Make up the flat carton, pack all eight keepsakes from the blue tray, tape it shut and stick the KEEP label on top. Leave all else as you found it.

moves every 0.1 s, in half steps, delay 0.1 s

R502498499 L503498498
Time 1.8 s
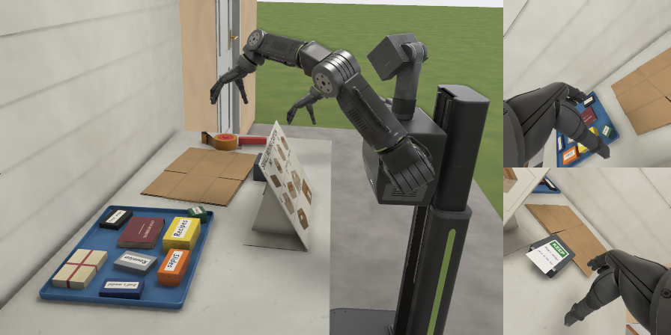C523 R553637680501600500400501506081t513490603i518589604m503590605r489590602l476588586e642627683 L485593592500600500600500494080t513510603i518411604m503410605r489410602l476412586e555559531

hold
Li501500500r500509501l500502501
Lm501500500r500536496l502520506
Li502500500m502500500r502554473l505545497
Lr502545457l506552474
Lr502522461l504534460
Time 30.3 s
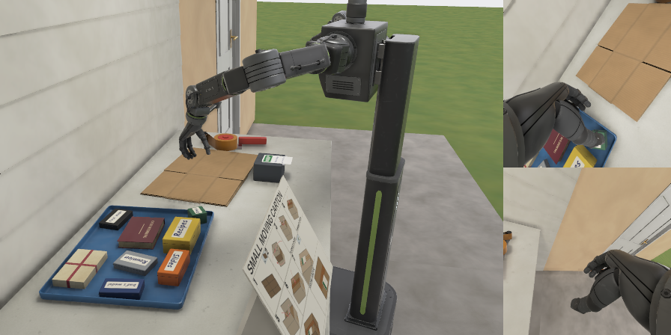C523 R575593789480598492440494580048t513510605i518570606m503572605r490570602l477573591e657579736 L462638591531594490582468452045t513493605i518437605m503435605r490433602l477437592e511559531

R484644561487560519500t501513498i500492499m500494499r500498500e477568489 L541538550527496520500t500489500i500505500m500505500r500505500l500503500
R467648536490550517500t499495500i500501500m500498500e474558494 L540536548527496520500i500501500r500505500
R449648512493540515500e471546501 L538534546526496518500t501492499i500507499m500502500
R434644494495530514500t499493501 L537534545526496518500t500499500i500502500
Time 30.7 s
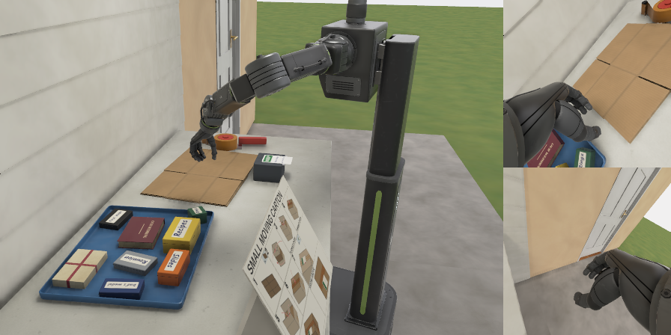C523 R570617798468595493468496595040t513515604i518566605m503567605r490568602l477570592e653588736 L468644599520598504586485451028t513482604i518442605m503440605r490441603l477440592e512561529

R420636474495522511500 L536532543523498518500t500498500m500501500
R408624461498514511500 L535532541522498516500t501485497i500506499m500504499
R397610446500506510500 L534530540521498515500t500498500i500499500m500501500
R390600436501500512500 L530528538521496515500t500493498i500503499m500503499
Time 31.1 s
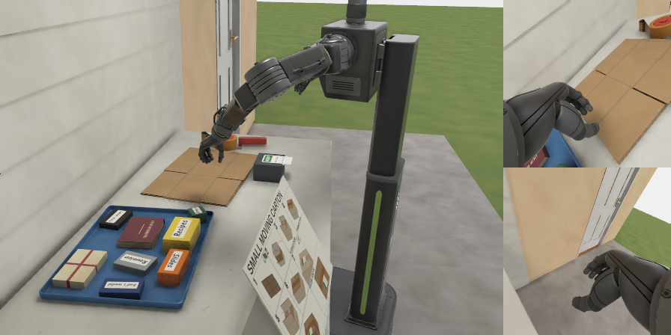C523 R555638793463593495478497598044t512511605i518567605m503567605r490568602l477570592e644597737 L473650607510598517587499451015t513473603i518447605m503444605r490442602l477440592e512565530

R384588428503494510500 L529526536521498515500t499506502i500496501m500499501
R379576422504490512500 L527526535518498514500t499504501
R376566414504486512500 L525524531518498514500
R374556408505482514500 L525524531517496513500t500502500m500499500
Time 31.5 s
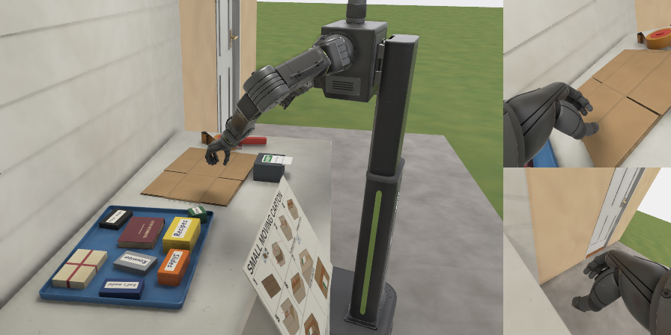C523 R539651783458591495476495597044t512511605i518567605m503567605r490568602l477570592e635607735 L476654613503597525588510453022t512478605i518443605m503443605r490442602l477440592e512569531

R374546404507480513500 L524522530517498513500
R376538400508476514500 L524522530517498513500
R377532394508474514500e420548457 L524522530517498513500
R379526390508472514500e424540459 L525522528517498513500
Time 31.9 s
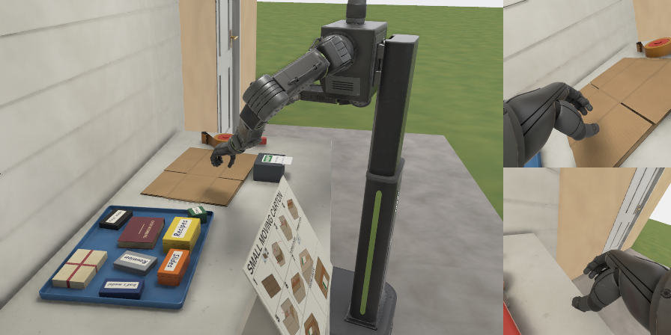C523 R516660766452588492464489592044t512511605i518567605m503567605r490568602l477570592e618621726 L480658619495593535587522456024t512479604i518443606m503442605r490442602l477440592e512577533

R384518387509470516500e424534459 L524520527514498512500
R387514384509468516500e426530459 L523520528514498512500
R391508379509466516500e429524460 L523520528514498512500e496536522
R396506376509464516500e430518461 L523522528515498511500
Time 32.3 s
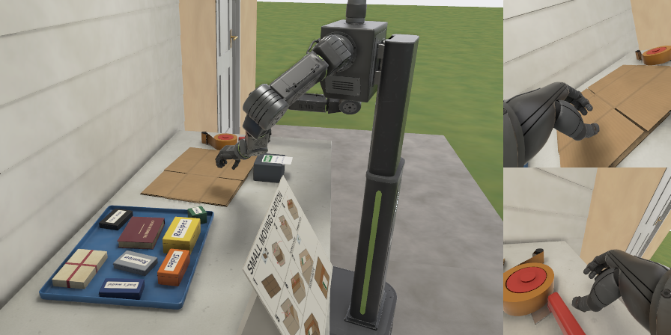C523 R496663747447584488450481584044t512511605i518567605m503567605r490568602l477570592e606626719 L483661624488590543586531459024t512479604i518443606m503442605r490442602l477440592e512584536

R399502370509462516500e433514465 L523522528515498511500
R405500369512460516500e432510468 L523522528513498511500
R412498364512458516500e436504472 L523520528513498511500
R418498362513456515500 L523520528514496512500
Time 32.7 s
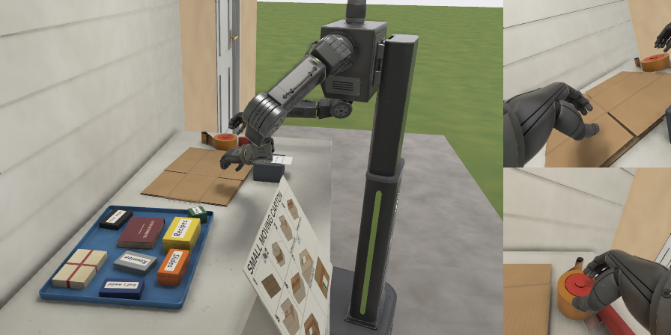C523 R480664726444580481435471570044t512511605i518567605m503567605r490568602l477570592e595628713 L486665628482585549584540463024t512479604i518443606m503442605r490442602l477440592e512590540

R424498357513452515500 L524522530514498512500
R431500353515450514500 L525524531514498512500
R438502350517446513500 L525524531515498511500
R447506348518442512500 L526524533517496513500
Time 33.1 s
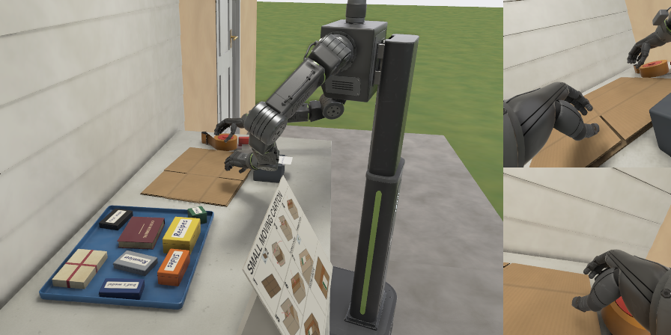C523 R468664701444578472421461547044t512511605i518567605m503567605r490568602l477570592e584627710 L490669634475579556581548468024t512479604i518443606m503442605r490442602l477440592e513598545

R458514346523438511500 L527526535518496514500
R468522346527434507500 L529528536518496514500
R480532352534430505500 L528530539519498516500
R491542368537432503500 L528530539518498514500
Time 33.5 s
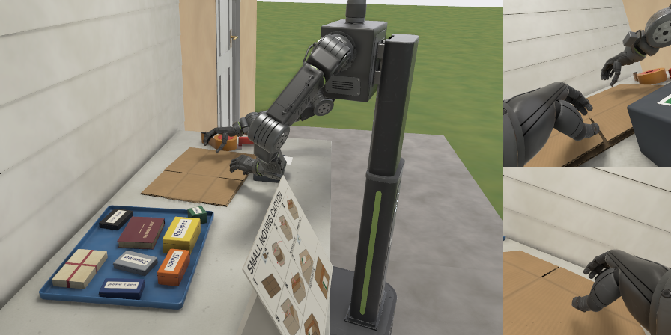C523 R461668675452580465413452510044t512511605i518567605m503567605r490568602l477570592e570622710 L494673640468571563578558475024t512479604i518443606m503442605r490442602l477440592e516607551

R500540404533444501500 L526524533515498514500
R503532439524458500500 L520516525511498509500e510530535
R503518470514476499500 L512508513
R503506488507488500500
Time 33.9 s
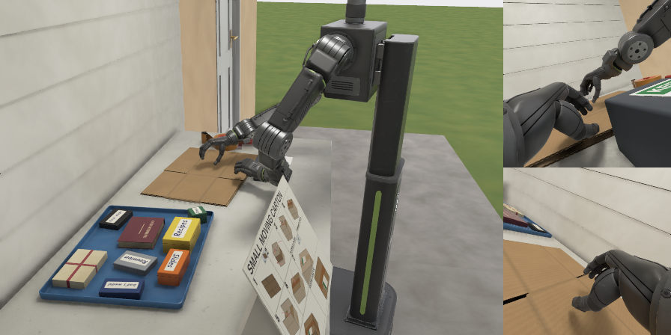C523 R461673663460585466414452481044t512511605i518567605m503567605r490568602l477570592e561616709 L497676644464564568574564480024t512479604i518443606m503442605r490442602l477440592e518612557

L504500502
hold
hold
hold
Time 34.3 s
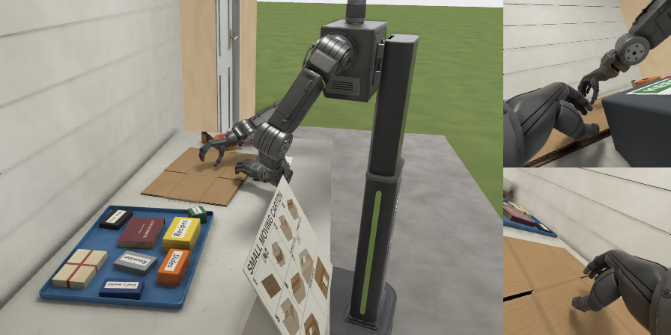C523 R461674662462586466415453477044t512511605i518567605m503567605r490568602l477570592e558615709 L497677645463563568574564480024t512479604i518443606m503442605r490442602l477440592e518613558

hold
hold
R504498502
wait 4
R503502500
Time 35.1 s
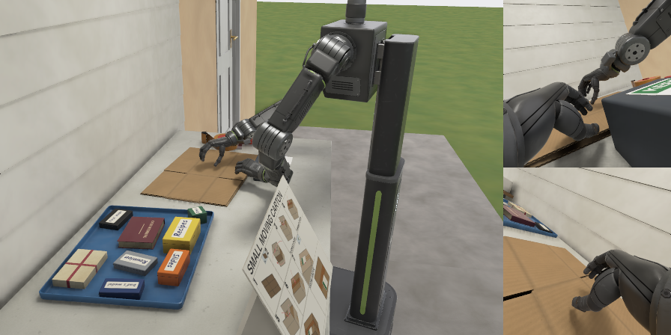C523 R461674662462586466415453477044t512511605i518567605m503567605r490568602l477570592e558615710 L497677645463563568574564480024t512479604i518443606m503442605r490442602l477440592e518613558

R503506500
R502510499
R502512499
R502512499
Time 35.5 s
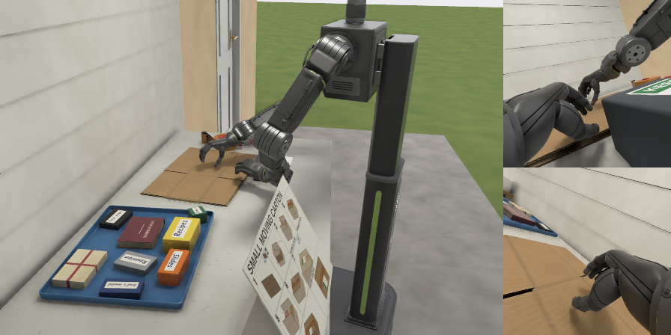C523 R461675662462586466415453477044t512511605i518567605m503567605r490568602l477570592e558615708 L497677645463563568574564480024t512479604i518443606m503442605r490442602l477440592e518613558

R503512500
R504512499
R503512500
R503512500
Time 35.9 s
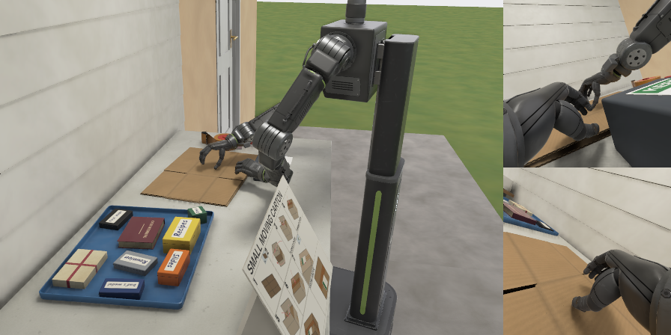C523 R461678662462586466415453477044t512511605i518567605m503567605r490568602l477570592e558615706 L497677645463563568574564480024t512479604i518443606m503442605r490442602l477440592e518613558

R503512500
R502512499
R503498500
hold
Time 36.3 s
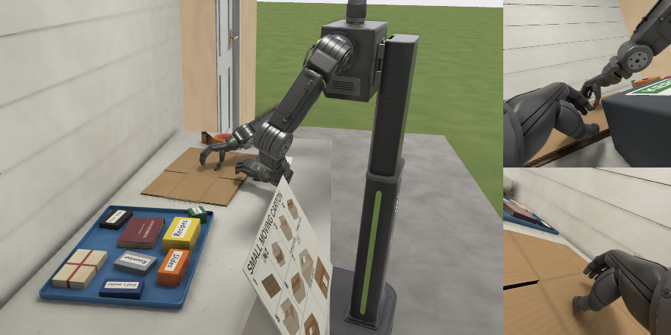C523 R462679662462586466415453477042t512513604i518567605m503567605r490568602l477570592e557615705 L497676645463563568574564480024t512479604i518443606m503442605r490442602l477440592e518613558

Rt501497500
hold
Rt500498500
Rt500498500
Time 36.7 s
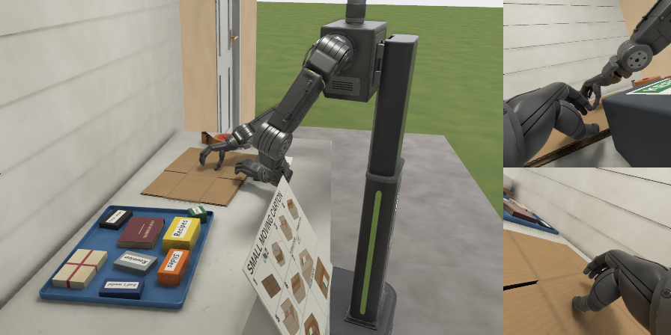C523 R461679662462586467415453477043t513512604i518567605m503567605r490568602l477570592e558616706 L497677645463563568574564480024t512479604i518443606m503442605r490442602l477440592e518613558

R502498499
R502502499t500498500 L502510503
R502506499 L502522506
L499532508500498500500
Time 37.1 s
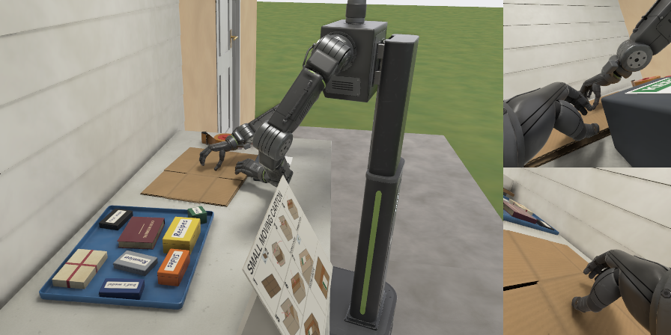C523 R461679662462586466415453477044t512511604i518567605m503567605r490568602l477570592e558616705 L497678645463563568574564480024t512479604i518443606m503442605r490442602l477440592e519614559

L497532510
R501506502 L493526507
Rt501497501 L489514505
L486506505
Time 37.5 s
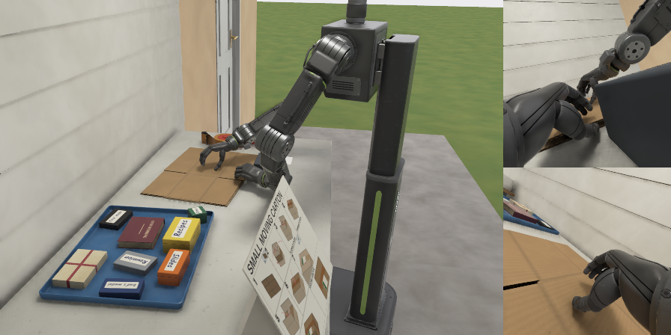C523 R461679662462586466415453477043t513512604i518567605m503567605r490568602l477570592e557615705 L496683646463563568574564481024t512479604i518443606m503442605r490442602l477440592e520617562

L484500504
Rt500496501 L484500504
L484500504
L485500503
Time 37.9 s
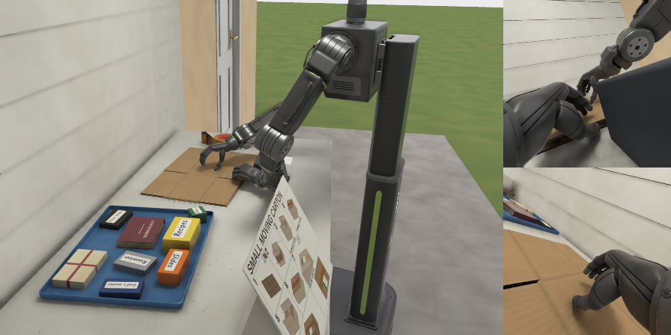C523 R461679662462586466415453477041t512514605i518567605m503567605r490568602l477570592e557615705 L494683647463563568574564481025t514480604i518443606m503442605r490442602l477440592e519616563

Rt500493500 Lt498499500
R502504499500500500500t501492500 L492494503
Rt501491500 L495486504t496498500
Rt502490500 L495476504497498502500t496497500
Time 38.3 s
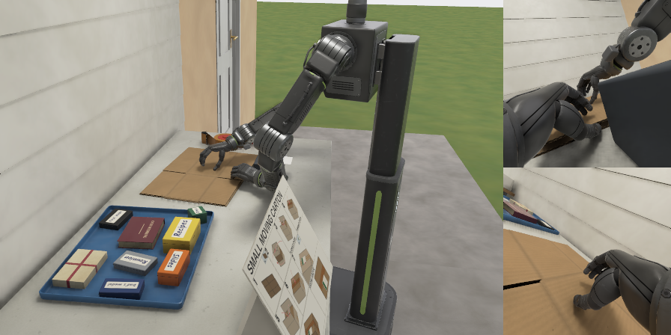C523 R461679662462586467415453477040t512515605i518567605m503567605r490568602l477570592e557615705 L493682647463564568575564481027t514483605i518443606m503442605r490442602l477440592e519616563

R503504500t502490500 L494468505497496502500t496495499
Rt502489500 L490460507494494505500t498493499
Rt502489500 L487456509491492504500t499493499i500502500m500502500r500503500l500502500
Rt502488500 L483456514486488505500t501492499m500501500r500507500l500507500e485486496
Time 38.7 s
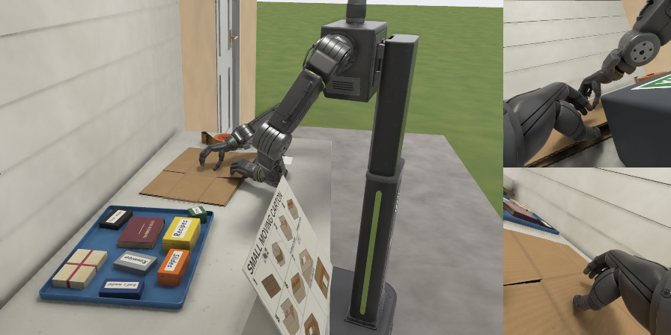C523 R461679662462586466415453477041t512514604i518567605m503567605r490568602l477570592e557615705 L491677648461566564574564480029t510485605i518443606m503443605r490442603l477440592e518614560

Rt502488500 L482456520484486504500t503481496i500508498m500503499
Rt502488500 L482460526480482507500t505467490i500513496m500506498
R504506502500500500500t502487500 L482466530479482508500t507457481i499518492m500509496
L486478525483486507500t506465483i499513494
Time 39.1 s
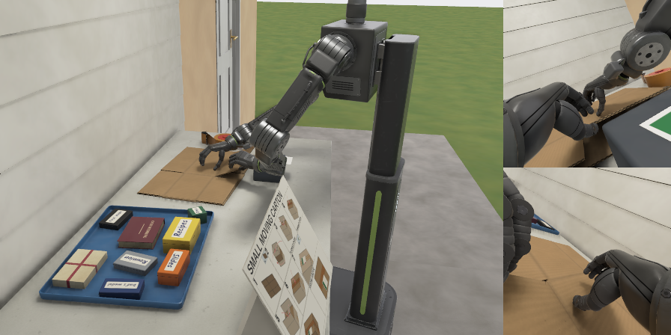C523 R461679662462586467415453477041t512513604i518567605m503567605r490568602l477570592e557615705 L489672650455570555575564480009t512472603i518453603m503447604r490448602l476446592e516613561

Rt502487500 Lt504479490i500509497m500506499r500503500l500503500
R504506499t502487500 L496494508496496501500t503489496i500507498m500501501
Rt503487500 Lt502494498i500505499m500499501
Rt503487500 Lt503482491i499510495m500502499
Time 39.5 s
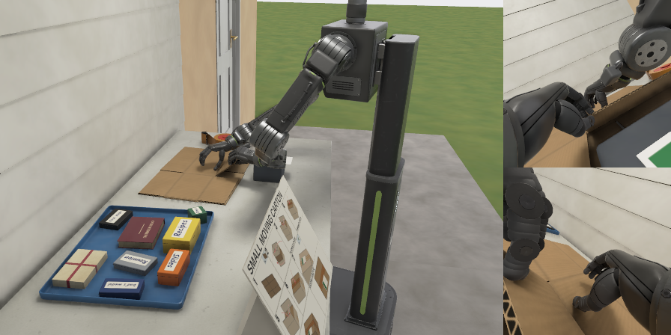C523 R461679662462586467415453477043t512512604i518567605m503567605r490568602l477570592e557615705 L488670652451572548574564480000t512466601i517454603m503452603r490451603l476449592e516614563

Rt504487500 Lt504477487i500512494m500504498
Rt504486500 Lt504474486i500514494m500507498r500502500l501502500
Lr500503500l501503500
Li499515494
Lt505473485i502516493m501506498r501506497l500503500
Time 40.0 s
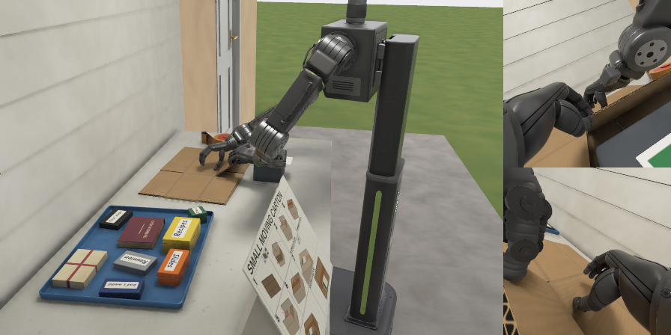C523 R461679662462586467415453477043t512512604i518567605m503567605r490568602l477570592e557615705 L488670652451572548574564480000t511466602i514455603m503453603r489452603l477451592e516614563

Rt505486499 Lt506473485r501507497
Lr501506498
Lt503482492i501509496m500503499r500502499
R503510500t504487500 L497498502t500496499i500501500m499500500r500499500l500499500
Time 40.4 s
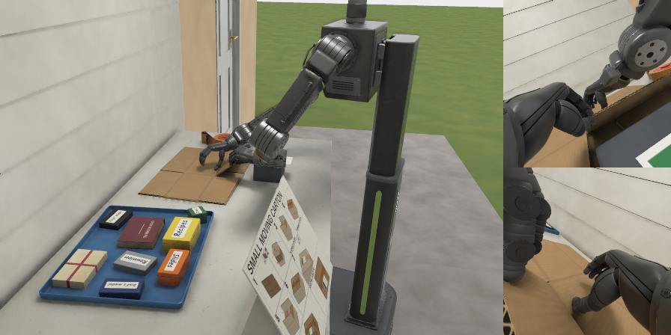C523 R461679662462586467415453476044t513510604i518567605m503567605r490568602l477570592e557615705 L488670652451572548574564480000t512467602i516456603m504454603r490454602l477454592e516614563

L494498502t500500499i500499500m500499500r500498500l500498500
L492498503t500500499i499498500m500498500r500497500l500497500
Rt503488500 Lt500500499i499497500m500497500r500497500l500497500
Lm500497500l500497500
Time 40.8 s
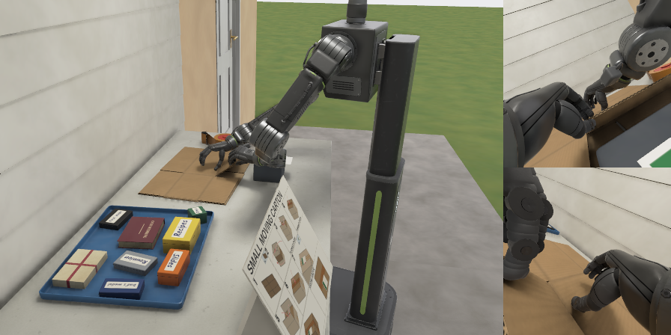C523 R461679662462586467415453477044t514511604i518567605m503567605r490568602l477570592e557615705 L487670652451572548574564480006t511472603i515455603m503453603r490451602l477451592e516614563

L495498504
R503510498t502488499 L490498507501498502500t501495499
L484498509501496502500
L479498512t501493498
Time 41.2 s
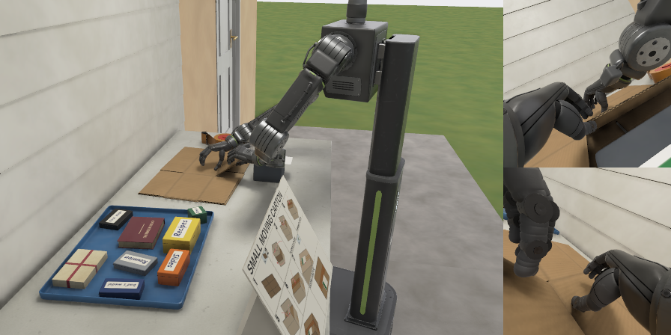C523 R461679662462586467415454477044t514511604i518567605m503567605r490568602l477570592e557615705 L486670653450572548574564481010t511474603i515453603m503451603r490450602l477449592e516614564

Rt502489500 L478498514501496502500t501491497
Rt502490500 L478498514501496502500t501490497
Rt502491500 L482498513t502490497
L487498509500496500500t502489497
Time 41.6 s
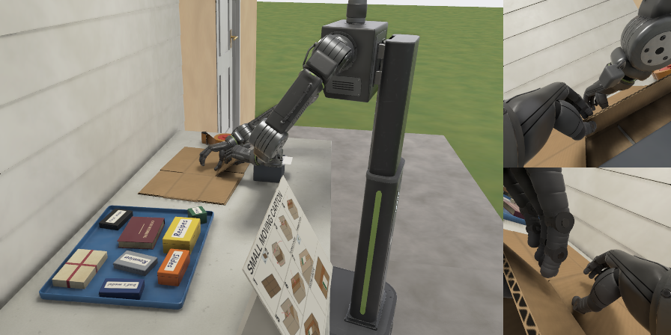C523 R461679662462586467415453477043t513512603i518567605m503567605r490568602l477570592e557615705 L483670655449572547575564483008t510473603i515453603m503451603r490450602l477449592e515615566

Rt502492500 Lt502489496
Rt502492501
Rt502492501 Lt503502502i503498502m500501502r500505500l500505500
Lt503505503i503499502l500506500
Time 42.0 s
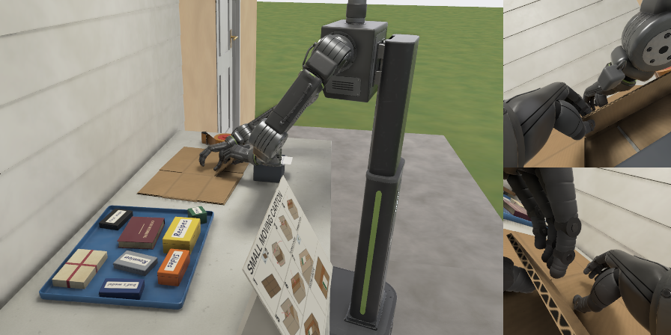C523 R461679662462586467415453477041t513514603i518567605m503567605r490568602l477570592e557615705 L482670655449572546575564484007t510471602i515452604m503451604r490451602l477450592e515615567

Lt503505502i502500501m500502501r500505500l500506500
Li501504500m500504500r500504500
Li500504500m500505500
Li500504500
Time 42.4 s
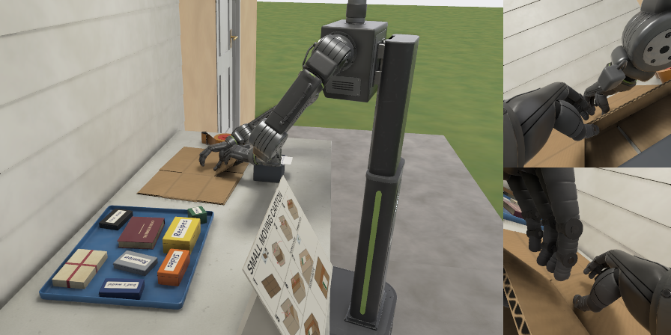C523 R461679662462586467415453477041t513514603i518567605m503567605r490568602l477570592e557615705 L482670655448572546575564484014t511481605i518454605m503454605r490457602l477456592e515615567

Rt502490501 Li500504500r500502500l500501500
Rt502489501 Lt503487498i500503499m500500499r500502500l500502500
Lt504474493i499508496m500503498
Lt506463485i499513492m501506496
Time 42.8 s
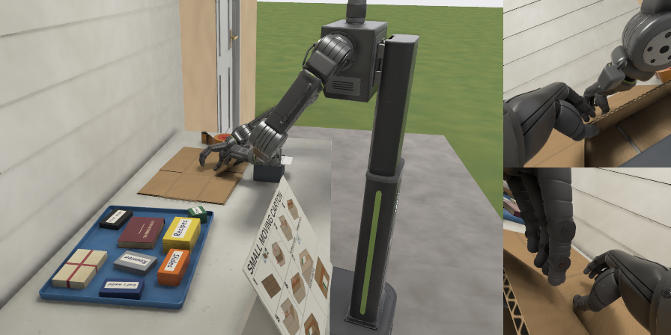C523 R461679662462586467415453477041t513514604i518567605m503567605r490568602l477570592e557615705 L482670655449572546575564484005t511476604i517460604m503457604r490459603l476457592e515615567

Rt503488501 Lt506463481i499513492m501507496
Lt506467482i499514492m501507496r501507497l500501500
Li499515492m500507497r501508496l500502500
Rt503487500 Lt506469483
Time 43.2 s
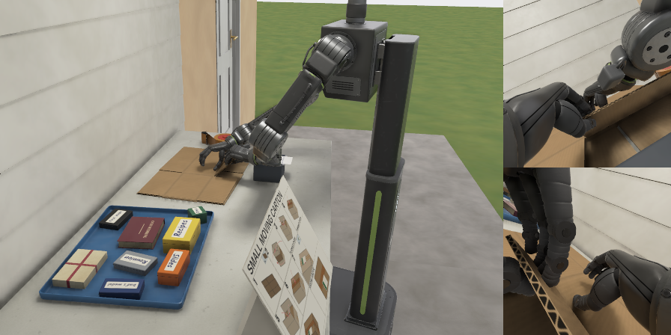C523 R461679662462586467415453477041t513514604i518567605m503567605r490568602l477570592e557615705 L482670655448572546575564484000t511471603i517461603m505459603r489459603l476458592e515615567

hold
Rt503486500 Lt506467482
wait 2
R506486508t500497501i500496500m500496500r500496500l500496500
R508464521t500505500m500498500
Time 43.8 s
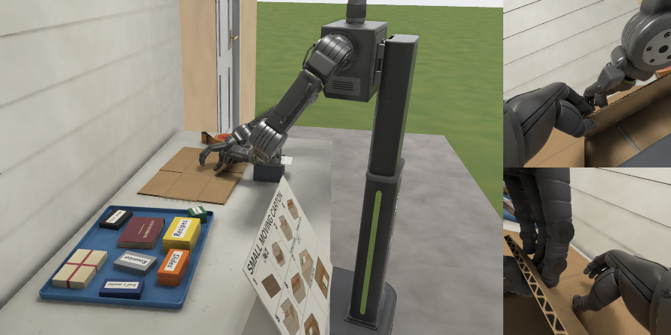C523 R461679662462586467415453477041t513514604i518567605m503567605r490568602l477570592e557615705 L482670655448572547575564483000t511471603i517461603m504460603r488459602l476460592e515615567

R511428536498498501500t501520496i500489498m500495499
R515400548498496501500t502535489i499483496m500491498
R525386556498496504500t503530489i499483496m500490498 L503498500500500500500
R536388560493500507500t498485503i500507502m500502501 Lt506467482r503508496
